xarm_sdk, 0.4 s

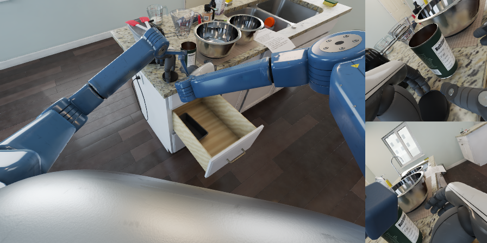R 879 101 527, 79 45 -42, 50 -87 0, 111, tips 21 0 177, 30 133 178, 6 133 178, -18 134 173, -39 131 153. L 872 235 469, 1 0 -100, -100 -9 -1, 80, tips 21 -15 177, 34 -117 178, 9 -116 178, -14 -59 83, -31 -58 75. Camera 132 16 1075, 58 11 -81, 19 -98 0
right.set_servo_cartesian([878.9, 101.2, 527.2, 179.7, -64.9, 30.2])
right.set_gripper_position(692)
right.move_thumb(21.5, 0.5, 176.9)
right.move_index(29.7, 132.8, 178.4)
right.move_middle(5.7, 132.7, 177.9)
right.move_ring(-17.7, 133.9, 172.6)
right.move_little(-38.6, 131.2, 153.4)
left.set_servo_cartesian([872.3, 235.1, 469.3, -179.7, 0.2, -84.9])
left.set_gripper_position(498)
left.move_thumb(21.1, -15.0, 176.9)
left.move_index(33.8, -116.6, 178.0)
left.move_middle(8.9, -115.7, 178.2)
left.move_ring(-14.4, -59.3, 83.2)
left.move_little(-30.7, -58.3, 75.3)

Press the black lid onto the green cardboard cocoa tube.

right.set_servo_cartesian([879.0, 101.3, 527.2, 179.6, -64.9, 30.2])
right.set_gripper_position(695)
right.move_thumb(21.5, -0.3, 176.7)
right.move_index(29.7, 133.0, 178.4)
right.move_middle(5.7, 132.5, 177.9)
right.move_ring(-17.7, 134.0, 172.6)
right.move_little(-38.9, 134.4, 152.3)
left.set_servo_cartesian([877.3, 231.1, 525.1, -179.7, 0.1, -87.4])
left.set_gripper_position(443)
left.move_thumb(21.5, -18.3, 176.7)
left.move_index(33.5, -114.9, 178.0)
left.move_middle(8.8, -114.9, 177.8)
left.move_ring(-14.4, -57.3, 94.2)
left.move_little(-29.7, -55.3, 84.3)
